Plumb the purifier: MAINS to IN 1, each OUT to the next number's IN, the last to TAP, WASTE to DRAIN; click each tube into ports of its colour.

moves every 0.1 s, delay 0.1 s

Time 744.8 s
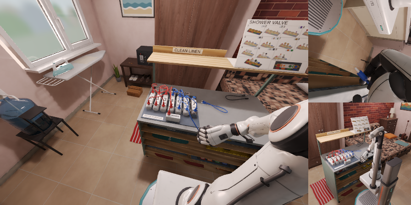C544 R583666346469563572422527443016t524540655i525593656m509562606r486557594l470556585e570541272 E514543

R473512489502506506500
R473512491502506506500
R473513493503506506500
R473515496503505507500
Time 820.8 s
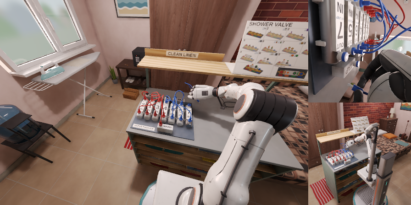C544 R578644425489559580401500486000t526552654i526578656m509564589r486561579l468559572e574555300 E514543

R448499513
R454499511501500502500
R460499509500500504500t502526486i505476484
R468499508500499505500
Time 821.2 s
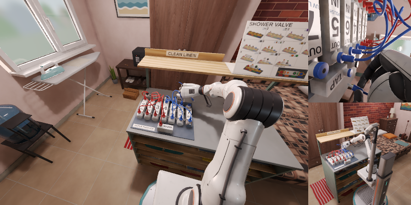C544 R558645431488560579401498487000t526552654i526578656m509564589r486561579l468559572e567554302 E514543

R474499506501499504500
R482499505501500503500
R486499503500500503500
R493499501
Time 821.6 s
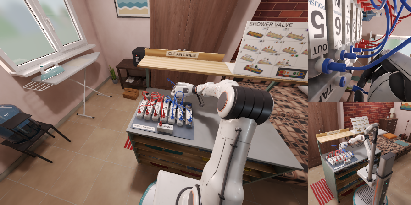C544 R550645433485559579401494486000t525552654i527578656m509564589r486561579l468559572e564555304 E514543

hold
R500498499
R500498499501500500500
hold
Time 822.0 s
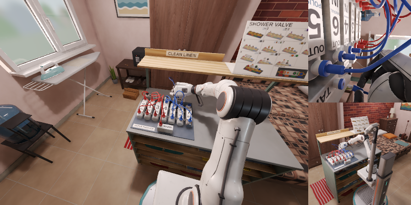C544 R548645434485559579401493486000t525552654i527578656m509564589r486561579l468559572e564555304 E514543

hold
hold
hold
R501499498
